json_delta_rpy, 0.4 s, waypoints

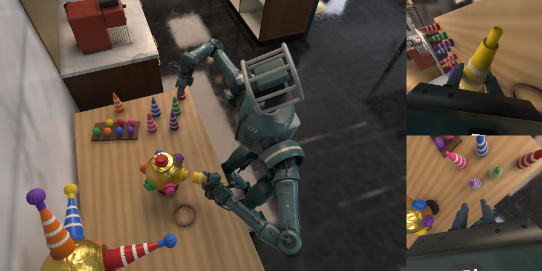R 335 -342 271, 25 0 -97, -56 -82 -14, 29. L 348 94 128, 16 -79 -60, 34 61 -72, 46. Base. Camera 530 688 1334, -17 -56 -81, -95 30 -1

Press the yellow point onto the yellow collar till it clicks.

{"right": {"position": {"x": 0.0, "y": 0.0, "z": 0.1}}, "left": {"position": {"x": 11.0, "y": -7.5, "z": 1.1}, "rotation": {"roll": -0.1, "pitch": -0.2, "yaw": 0.0}, "grip": 0.39}, "base": {"forward": -0.2, "left": 0.0, "turn_left": 0.0}}
